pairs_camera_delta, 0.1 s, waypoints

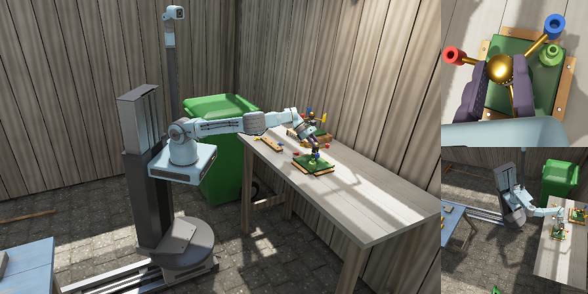R 483 -14 1496, 58 78 -22, -70 34 -63, 27. Base. Camera 832, 0 -88 -48

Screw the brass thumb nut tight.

position x=+0 y=+1 z=+0 rotation rx=-0.1 ry=+0.1 rz=+0.3 grip=+10 | base forward=+0 left=+0 turn_left=+0.0
